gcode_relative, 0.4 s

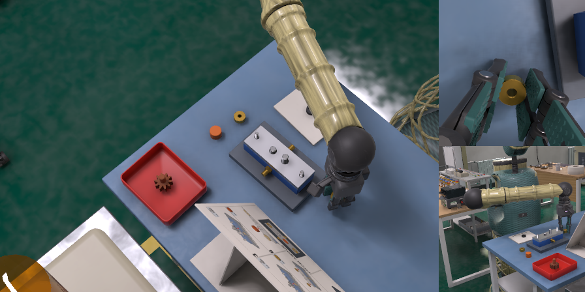R 610 145 37, -1 0 -100, -14 -99 0, 23. Camera 999 560 1360, -13 -43 -89, -93 38 -4

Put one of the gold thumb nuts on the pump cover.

G91 G1 X19.0 Y-20.9 Z70.2 A0.2 B-0.1 C30.0 S15.9
